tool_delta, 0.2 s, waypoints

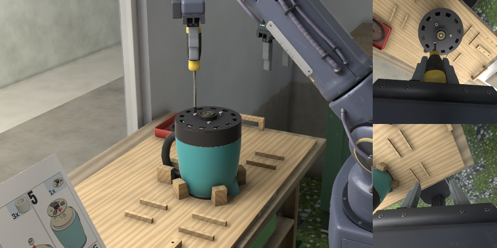R 227 399 1391, 0 100 -1, 80 0 59, 56. L 10 312 1190, 1 100 0, 1 0 -100, 29. Base. Camera 652, -1 38 93, 100 2 0

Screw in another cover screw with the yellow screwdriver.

R500500500 L500501492500500464471 B500500500
